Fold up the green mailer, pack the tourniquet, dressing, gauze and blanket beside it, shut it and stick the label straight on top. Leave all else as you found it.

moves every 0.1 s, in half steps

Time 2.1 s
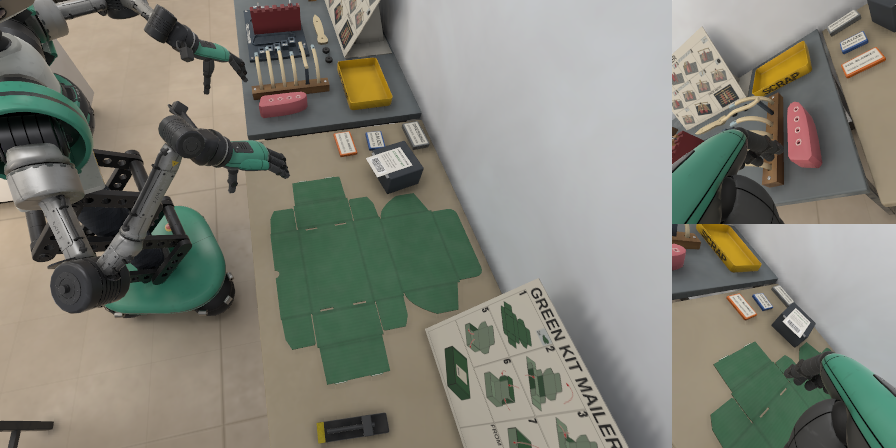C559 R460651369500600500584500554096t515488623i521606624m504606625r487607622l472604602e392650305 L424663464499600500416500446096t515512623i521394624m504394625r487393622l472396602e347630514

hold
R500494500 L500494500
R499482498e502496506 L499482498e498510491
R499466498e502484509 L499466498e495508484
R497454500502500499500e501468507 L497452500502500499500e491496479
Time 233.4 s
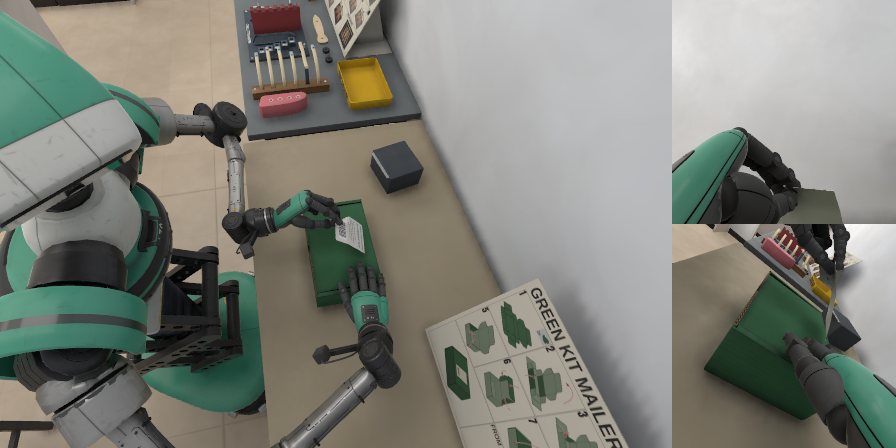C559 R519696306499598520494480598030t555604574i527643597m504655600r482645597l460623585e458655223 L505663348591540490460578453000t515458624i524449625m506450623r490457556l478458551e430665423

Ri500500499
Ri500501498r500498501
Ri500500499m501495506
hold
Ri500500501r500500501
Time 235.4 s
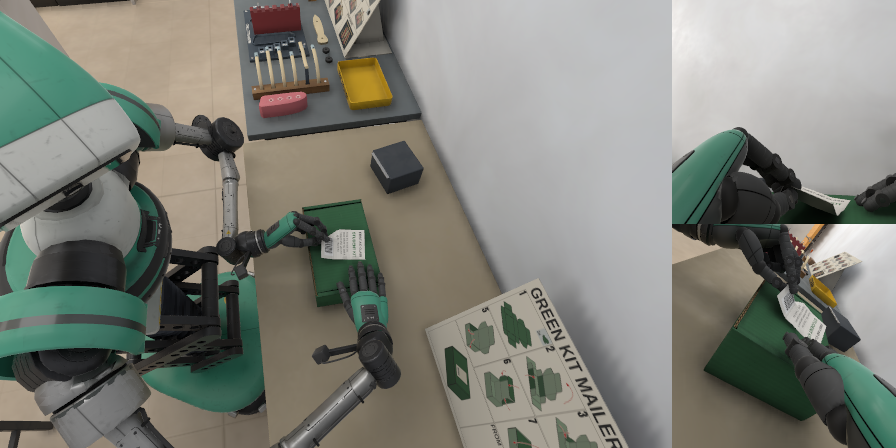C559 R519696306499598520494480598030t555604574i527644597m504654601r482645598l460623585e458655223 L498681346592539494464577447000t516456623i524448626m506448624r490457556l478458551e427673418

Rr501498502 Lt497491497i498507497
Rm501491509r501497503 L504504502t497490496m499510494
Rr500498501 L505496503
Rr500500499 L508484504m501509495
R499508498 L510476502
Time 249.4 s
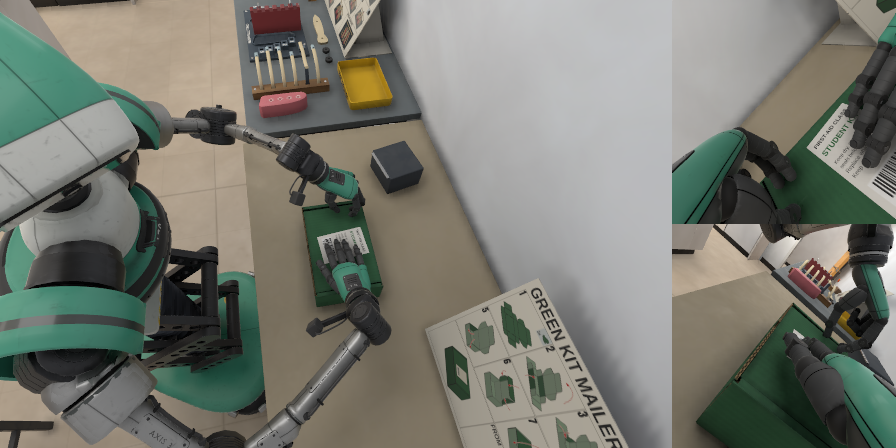C559 R509696322495598521474479594029t555604574i526643597m501652604r483645598l460623585e463660231 L511684369507600500401507508021t513471624i524435625m506435625r490460566l479461559e425667425

Rm509487512
R499510498m509488511 L503524500t505502501
R494492499492498499500m510488511 L503522500t506502501
R493474503e509480495 L503520500500500500500
R493480516m505488509 L502520499
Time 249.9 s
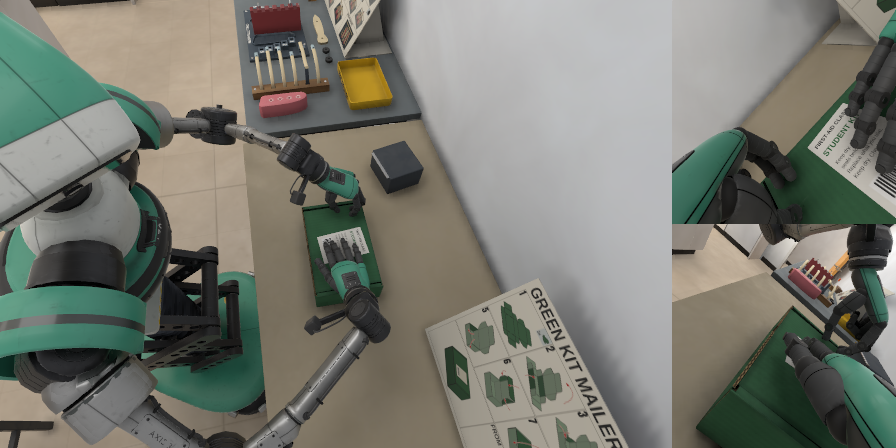C559 R508693322495598519474480595026t555604574i526643597m510645611r483645598l460623585e463658231 L511684369507600500401507508022t514472624i524435625m506435625r490460566l479461559e425667425

R495498529496500501500m503493505 L500518497
R496522527m501498501 L500516497500500500500
R499538511497500500500m499499501 L500514497
R500534500m497499501 Lt506502501
R502520499m496498502
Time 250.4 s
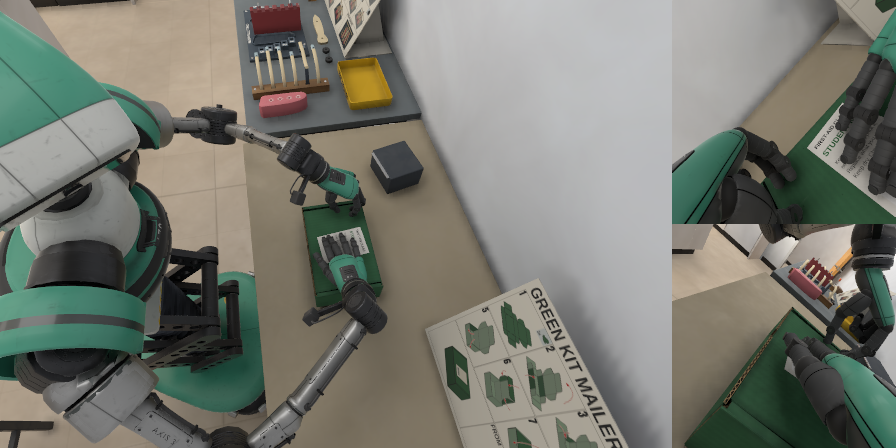C559 R507695326495598520474480594027t555604574i526643597m513648607r483645598l460623585e464659233 L511684369507600500401506508022t514472624i524435625m506435625r490460566l479461559e425667425

R508494504m496499502
R521470506m494498502
R554472513m494500501
R578492520m495504496 L500514497500500500500
R561524515m498504495 Lt506502501
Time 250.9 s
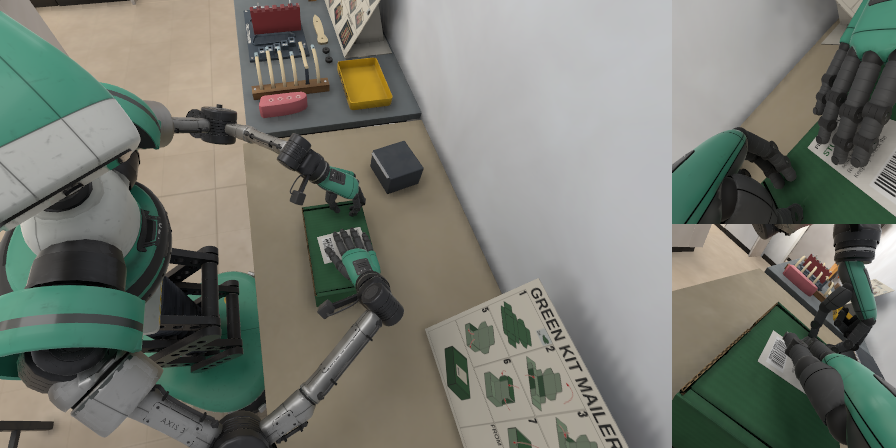C559 R514691328495598518474482595028t555604574i526643597m506649606r483645598l460623585e470658240 L511684369507600500401507508022t515472625i524435625m506435625r490460566l479461559e425667425

R529542505m499503496
R510534484
R509516470m500500501
R510510458m499499502 Lt506501500
R512510457i501499501m500497504 L500516497
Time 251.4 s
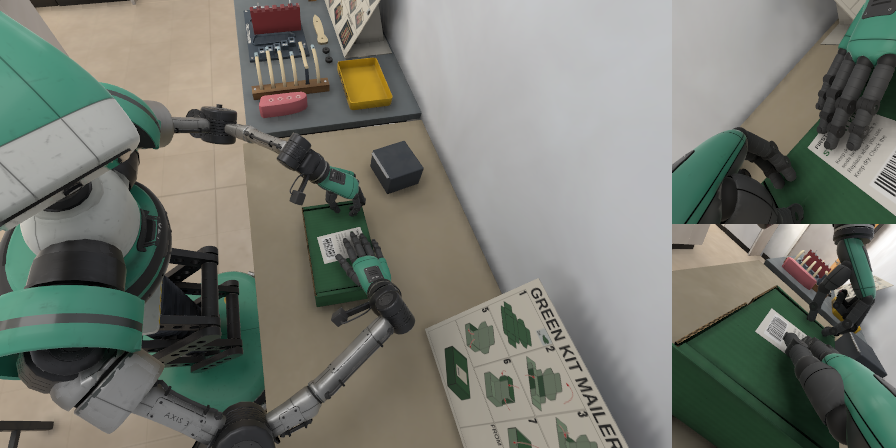C559 R520696326496598518474481595032t555604574i526644596m505657598r483647595l460623585e469659241 L511684369507600500401507509022t515472625i524435625m506435625r490460566l479461559e425667425

R510508456i501498502r499497503
R509504460m500496506r499497504
R501484469i500498503m500495506r500497504e497484477 L500514497
R486464480m500495506r500496504e496480473
R452468482i500499501r500498502e478486454 Lt505501500
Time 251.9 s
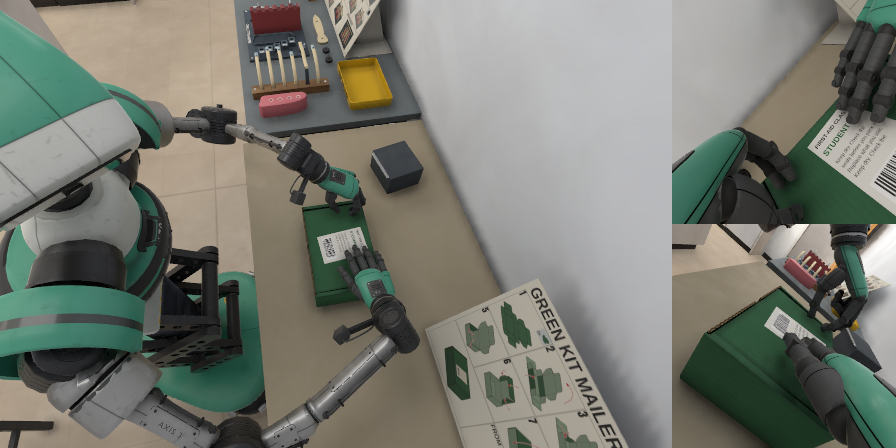C559 R521694317496598518474482595030t555604574i527643597m504653602r482644598l460623585e468656235 L511684369507600500401507509022t515472624i524435625m506435625r490460566l479461559e425667425

R424492482i500500499m500499500r500501499e459496440
R437524486m500501499r500502498
R472542494m500502498
R496534498 Lt505501501
R503516500
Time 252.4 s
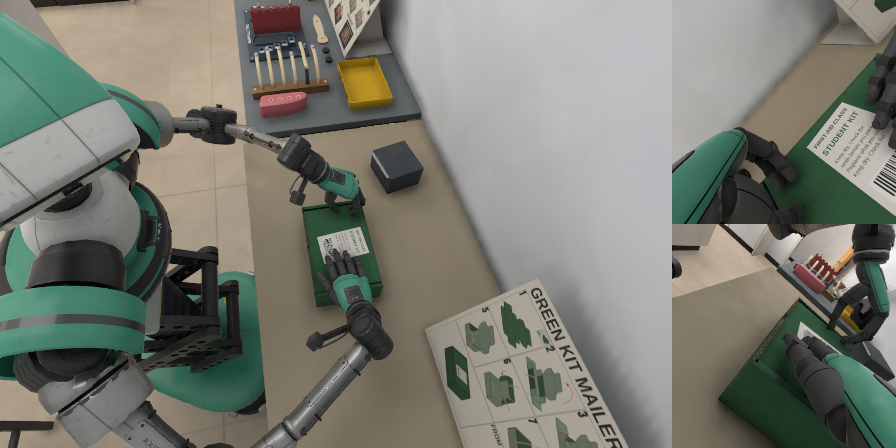C559 R510696314496598518474482595031t555604574i527643596m504656599r482646597l460623585e461657227 L511684369507600500401507509022t515472624i524435625m506435625r490460566l479461559e425667425

Ri499500500
Ri499500500 Lt505501501
hold
Ri500500501m500497504
R502502499m500496504r500498502 L500510497t505505501i500497500m500497500
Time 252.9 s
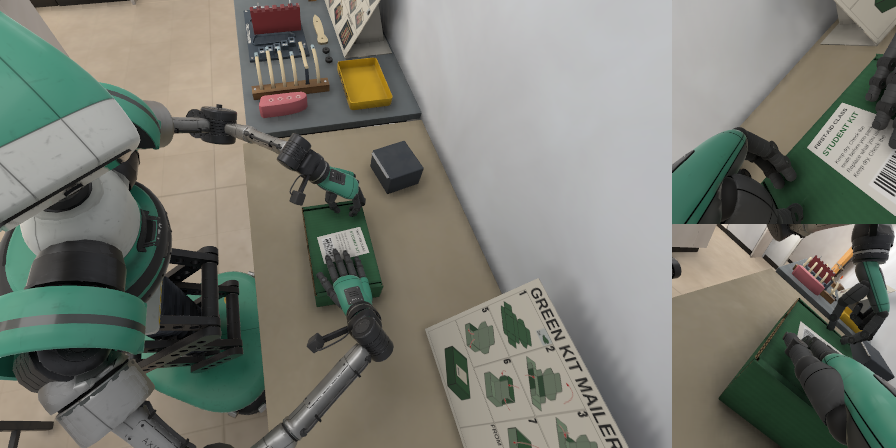C559 R510697314496598519474481595031t555604574i527644596m505656599r482646596l460623585e461658227 L511684369507600500401507509022t515472624i524435625m506435625r490460566l479461559e425667425

R503474497i500499502 L500486500t505512501i500491500m500491500
R502444493m500496505 L499458506t505520500i500486500m500486500
R505420478497502500500 L496430524499500496500t500521499i500484500m500484500
R503418459500504500500i500500499m500501500r500501500 L491426543499498496500t496516499i500483500m500483500
R507430435503510500500i500500499 L486438565501496494500i500487500m500487500
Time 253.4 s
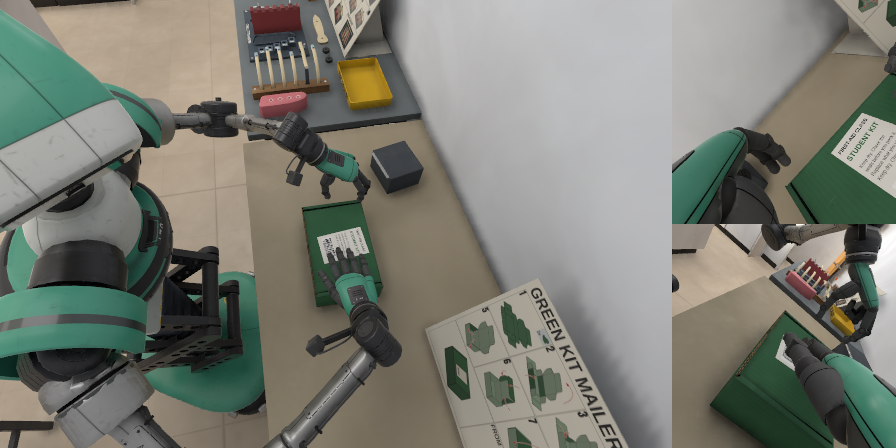C559 R511681308496598518476481595029t555604574i527643597m504653603r482645597l460623585e461653224 L511671375508600500401508508069t517496624i524412626m507412625r490460566l479461559e426663428

R510446420504512502500m500501499 L484454579499496493500t497504500i500493500
R514464406505514503500r500501498e459462446 L485470589499496493500
R513476402505516503500 L484478592499496493500
R512488398506518501500 L484486595501496492500
R512496403506516501500r500501498 L482492589501496492500e427470543
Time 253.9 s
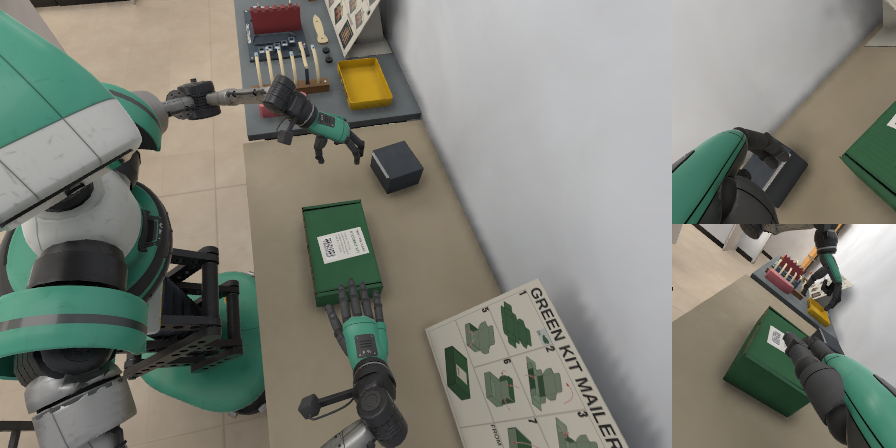C559 R514674284498597524490476597030t555604574i527643597m504654602r482644599l460623585e450643211 L507665398516599500401516504076t515499624i524408626m507407625r490460566l479461559e412658439

R508498437 L488496558
hold
R502502499498500501500
Rr500503497
hold
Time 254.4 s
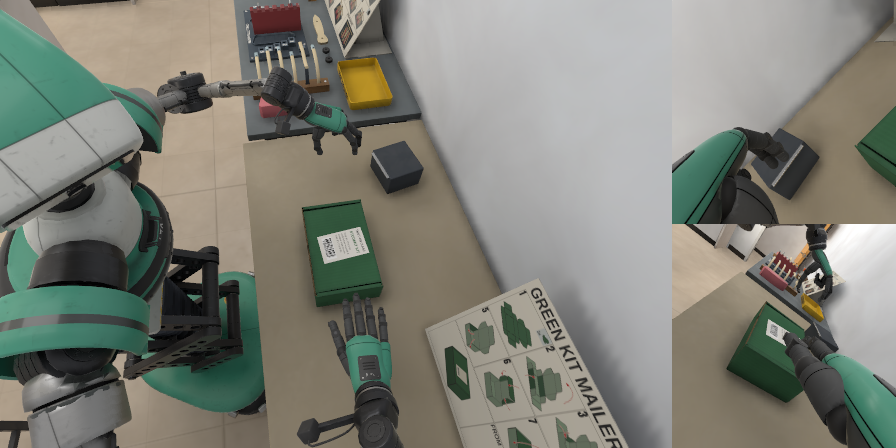C559 R515674279498597525493475597030t555604574i527643597m504654602r483643600l460623585e447641208 L506665403517599500401517504076t515499624i524408626m507407625r490460566l479461559e406655443

Rr500503496
Rr500502497 L497500500
R498500501r500500499 L496500501
Rr500499501
hold
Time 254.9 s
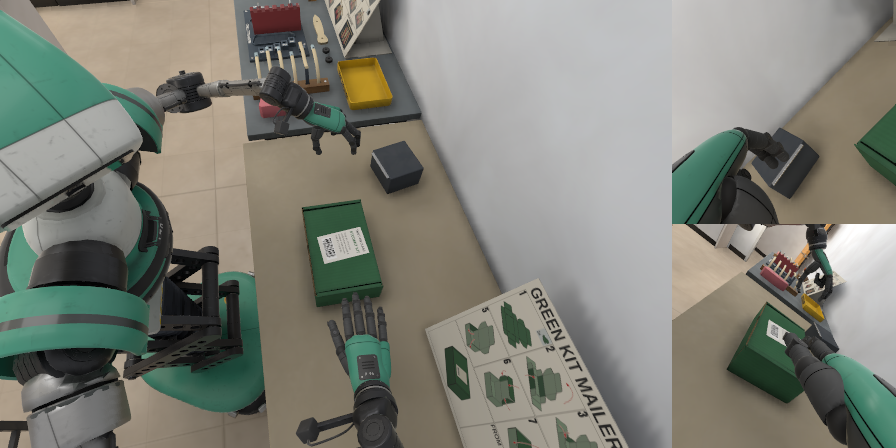C559 R515674279498597524493475597030t555604574i527643597m504654602r482645597l460623585e447641208 L505665403517599500401517504076t515499624i524408626m507407625r490460566l479461559e406654443

hold
R499500498
hold
hold
hold
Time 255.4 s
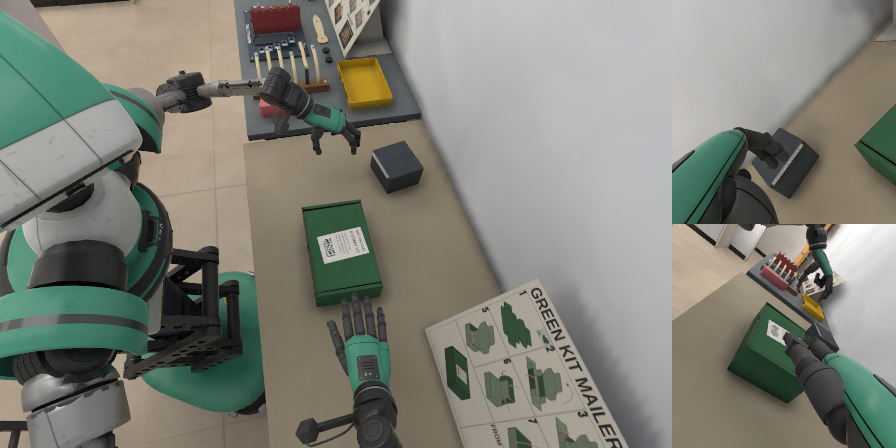C559 R515674279498597524493475597030t555604574i527643597m504654602r483645598l460623585e447641208 L505665403517599500401517504076t515499624i524408626m507407625r490460566l479461559e406654443

hold
hold
hold
hold
hold
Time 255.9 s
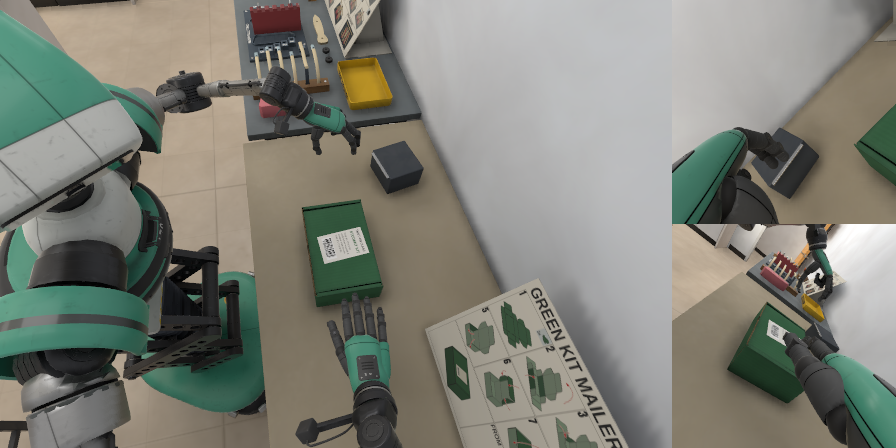C559 R515674279498597524493475597030t555604574i527643597m504654602r483645598l460623585e447641208 L505665403517599500401517504076t515499624i524408626m507407625r490460566l479461559e406654443

done
